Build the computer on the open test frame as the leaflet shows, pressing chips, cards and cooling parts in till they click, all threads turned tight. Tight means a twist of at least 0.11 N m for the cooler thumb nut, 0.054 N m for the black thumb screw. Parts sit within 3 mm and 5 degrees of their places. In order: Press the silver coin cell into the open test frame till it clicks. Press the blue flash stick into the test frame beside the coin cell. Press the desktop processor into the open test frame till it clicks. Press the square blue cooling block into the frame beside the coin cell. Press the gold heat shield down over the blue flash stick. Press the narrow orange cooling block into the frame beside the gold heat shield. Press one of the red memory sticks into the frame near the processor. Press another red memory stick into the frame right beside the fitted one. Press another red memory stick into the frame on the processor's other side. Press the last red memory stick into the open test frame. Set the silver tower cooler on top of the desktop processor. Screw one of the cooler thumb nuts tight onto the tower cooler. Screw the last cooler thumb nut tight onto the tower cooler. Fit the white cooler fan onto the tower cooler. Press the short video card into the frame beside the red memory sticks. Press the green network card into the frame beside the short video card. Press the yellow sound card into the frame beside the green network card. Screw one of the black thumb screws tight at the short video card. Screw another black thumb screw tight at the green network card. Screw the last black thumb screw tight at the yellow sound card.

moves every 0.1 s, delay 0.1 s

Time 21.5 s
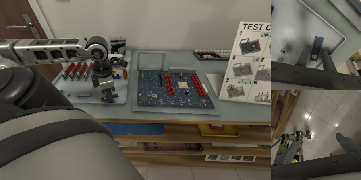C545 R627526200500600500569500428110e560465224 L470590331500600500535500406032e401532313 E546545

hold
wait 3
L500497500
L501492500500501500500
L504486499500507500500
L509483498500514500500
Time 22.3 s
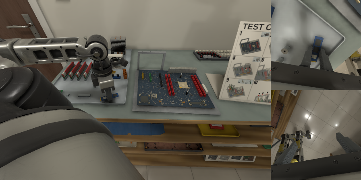C545 R627526200500600500569500428110e559465224 L470589331500600500535500406021e401532313 E546545

L516486498500525500500
L522492497500535500500
L526496496500540500500
L527496496500542500500
L527496496499543500500
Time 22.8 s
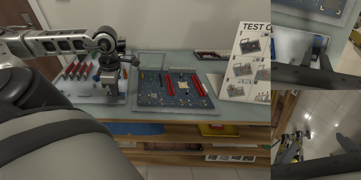C545 R627526200500600500569500428110e559465224 L480583330500600500486500401021e408530322 E546545

L527497496499543500500
L528498497500543500500
L528498497500543499500
Re500501500 L527497496500543499500e528492517
L527498496500543499500
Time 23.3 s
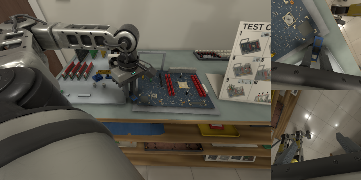C545 R627526200500600500569500428110e559465224 L494581328500600500420500441021e423527334 E546545

L527498496500543500500
L527500496500543500500
L527500496500544500500
L527500496500544499500
L527500496500543499500e531495507
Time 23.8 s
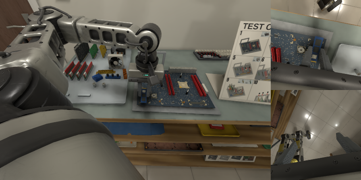C545 R627526200500600500569500428110e559465224 L509580326500600500401500516021e438524342 E546545

L527500496500543500500e532494506
L527500496500543500500e532497505
L528500496500543500500e531497504
L527500496500543499500
L527501496500543499500
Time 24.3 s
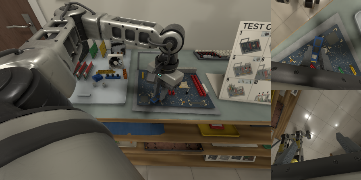C545 R627525200500600500569500428110e559465224 L523580324499600500442500582021e455522345 E546545

L524503497500539499500
L520506497501533500500
L513507498501522500500
L507507499500511500500
hold
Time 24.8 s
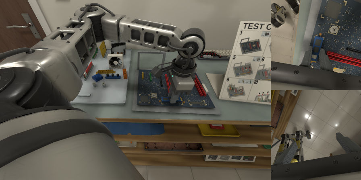C545 R627525200500600500569500428110e559465224 L535582322500600500502500600021e467523345 E546545

L500502500500501500500
hold
L500500500
hold
L500501500
L500503500
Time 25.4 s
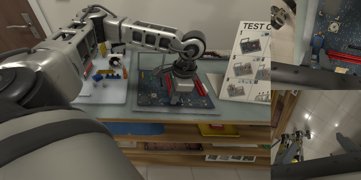C545 R627525200500600500569500428110e559465224 L535583322500600500506500600021e467523345 E546545

L500506500
L500507500
L500506500
hold
L500501500
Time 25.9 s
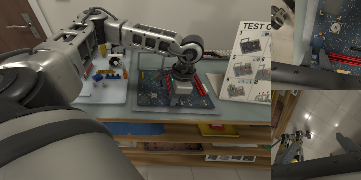C545 R627525200500600500569500428110e559465224 L535586322500600500505500600021e468524345 E546545

hold
hold
L500502501500500500510
L500502501500500500506
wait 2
L500498500
L500494500
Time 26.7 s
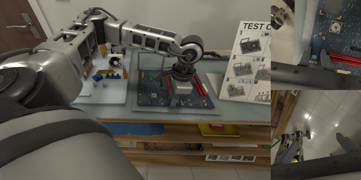C545 R627525200500600500569500428110e559465224 L535586322500600500506500600027e468525345 E546545

L500492500
L500495500
L500498500
hold
L500500500500500500473
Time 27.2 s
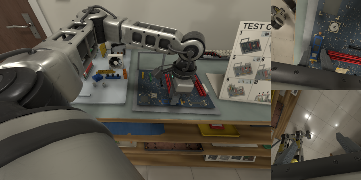C545 R627525200500600500569500428110e559465224 L535584322500600500505500600027e467524345 E546545

hold
hold
hold
L500502500
L500505500
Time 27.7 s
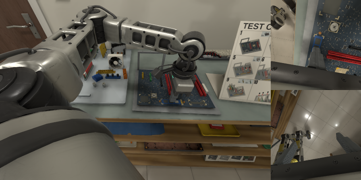C545 R627525200500600500569500428110e559465224 L535584322500600500505500600000e467524345 E546545

L500508500
L500512500
L500513500
hold
L500513500
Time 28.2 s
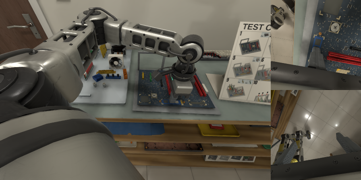C545 R627525200500600500569500428110e560465225 L536586322501600501505499600000e468525346 E546545

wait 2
L500508500
L500503500
L497494501499499500500e495493500
L491486502500496500500
L478484504500492500500
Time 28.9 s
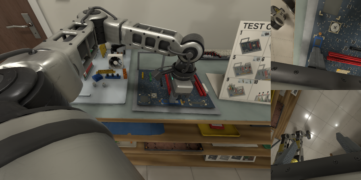C546 R627525200500600500569500428110e559465224 L535585322500600500505500600000e467524345 E546545

L466489506500488500540
L455495509500484500540
L450498510500481500538
L448500510500480500500
L448501510500481500500
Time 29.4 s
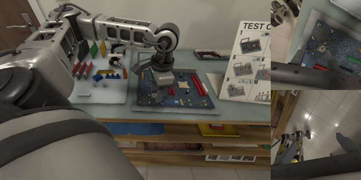C545 R627525200500600500569500428110e559465224 L516580326500600500481500598053e446523344 E546545

L447501510500481500500
L447500509500481501500
L447500508500481501500
L448501508500481500500
L447501508500480501500
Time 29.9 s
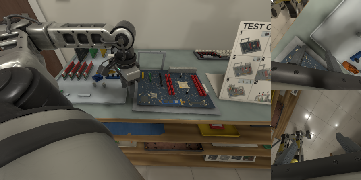C545 R627525200500600500569500428110e559465224 L488580331500600500448500585053e416528330 E546545

L447501508500480501500e460513452
L447501507500481500500
L447501506500481500500
L446501506499480501500
L447501507500480501500e483508454
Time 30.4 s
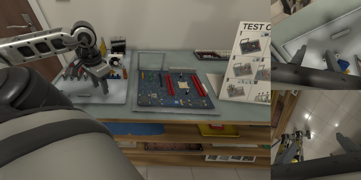C545 R627526200500600500569500428110e560465224 L460581334501600500421500561053e395534303 E546545

L447501506500481501500e487500457
L447500505500481500500e490492459
L448500505500481500500e494494465
L449501504500481501500e496498470
L452501504500482501500e498502476
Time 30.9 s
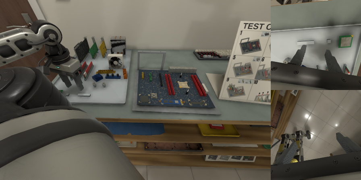C545 R627526200500600500569500428110e559465224 L432581338500600500404501529053e388534280 E546545

L457500503500484501500
L468500502500488500500
L478501501500493500500
L489500501
L497500501501499501500
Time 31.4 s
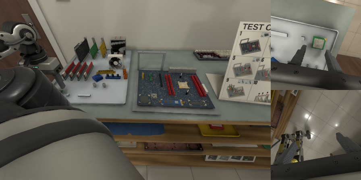C545 R627526200500600500569500428110e560465224 L412581339500600500400500505053e388534271 E546545

hold
hold
L500505498
L500511495
L500517493
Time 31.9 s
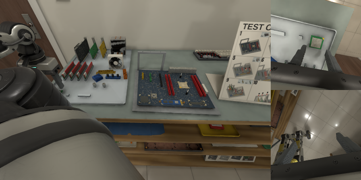C545 R627526200500600500569500428110e560465224 L411582339500600500400500504053e388534271 E546545

L500519493e501507493
L500516495
L500510498
L500505500
L500502500
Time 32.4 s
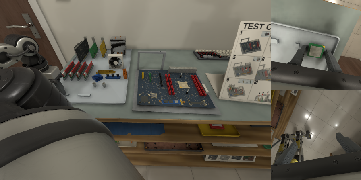C545 R627525200500600500569500428110e559465224 L411590336500600500400500504053e388536268 E546545

hold
hold
L500502500499499500479
hold
L500502500500500500500
hold
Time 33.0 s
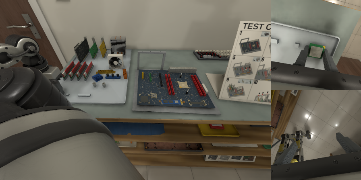C545 R627526200500600500569500428110e559465224 L411590336500600500400500503039e388536268 E546545

hold
hold
L500497500
L502492500
L509486501
L520484502
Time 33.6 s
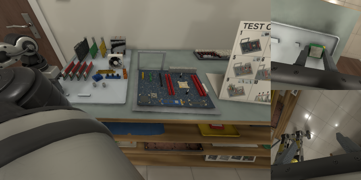C545 R627525200500600500569500428110e560465224 L411588336500600500400500503039e388535268 E546545

L534486503e500499519
L546490503e501500528
L552493504e503499536
L554495505e505499541
L555495505e509497546
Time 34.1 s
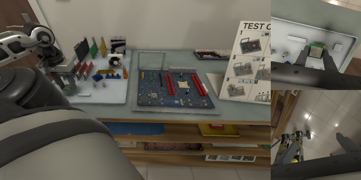C545 R627525200500600500569500428110e559465224 L430582338499600500400499503039e388534279 E546545

L556496504e513495549
L556498504500501500500e519495553
L555499505e523494553
L555500505
L555499504
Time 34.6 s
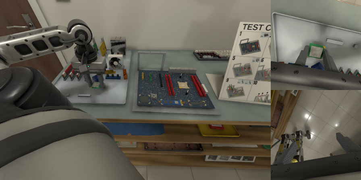C545 R627526200500600500569500428110e560465224 L460581340499600500400499505039e397532306 E546545

L556499504
L556500505
L555500505
L555500505
L555499504
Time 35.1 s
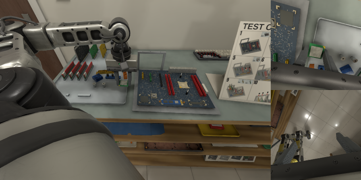C545 R627526200500600500569500428110e559465224 L489580342499600500400499504039e418528331 E546545

L556499504
L556499504e555494520
L555500505500501499500e555494515
L555499505e552493510
L555500505
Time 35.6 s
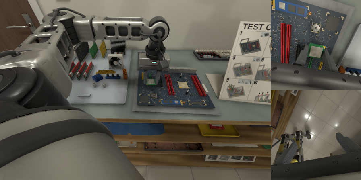C545 R627526200500600500569500428110e559465224 L519580345499600500400499505039e447525344 E546545

L556499505
L554500504
L549503504
L541505503
L527507502
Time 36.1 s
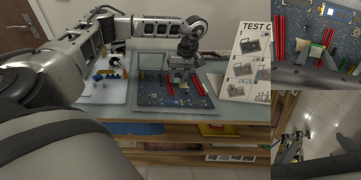C545 R627526200500600500569500428110e559465224 L547580347499600499400499505039e475524344 E546545

L513507502
L504504502
hold
L500500500
hold
